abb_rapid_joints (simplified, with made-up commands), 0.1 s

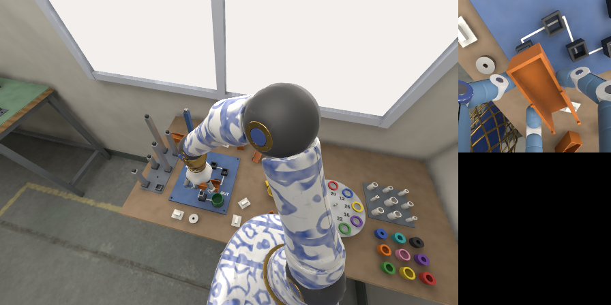R joints -45 29 15 116 -12 36 125, 283 341 145, 0 0 -100, 54 -84 0, 43, tips 0 -28 145, 29 17 147, -25 13 145. Torso joints 580. Base. Camera 10 168 813, 55 13 -82, 24 -97 0
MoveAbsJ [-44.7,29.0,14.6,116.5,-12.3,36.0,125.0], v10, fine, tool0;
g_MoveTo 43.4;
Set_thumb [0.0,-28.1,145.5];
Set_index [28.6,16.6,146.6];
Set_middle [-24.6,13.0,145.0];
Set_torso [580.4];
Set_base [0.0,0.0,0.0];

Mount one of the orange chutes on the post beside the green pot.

MoveAbsJ [-48.3,31.2,13.6,115.7,-12.2,34.9,129.8], v200, fine, tool0;
g_MoveTo 28.4;
Set_thumb [0.0,-24.1,144.2];
Set_index [17.8,10.4,142.6];
Set_middle [-18.8,13.5,143.7];
Set_base [0.1,0.0,0.0];
